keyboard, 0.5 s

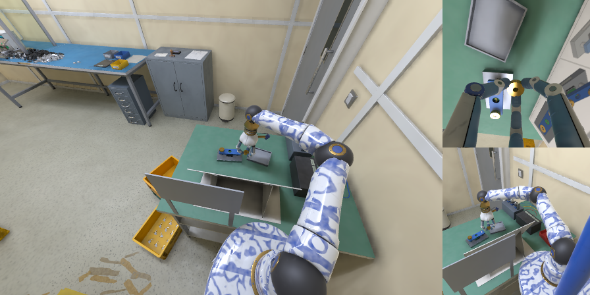R 137 655 543, -1 100 -1, -48 -1 -88, 23, tips 0 -20 146, 16 9 146, -17 10 146. Base. Head 11 49. Camera 767, 0 75 66, 100 0 0

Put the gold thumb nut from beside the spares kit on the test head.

> a33 f12 w50 q40 x14 middle 0 -1 0
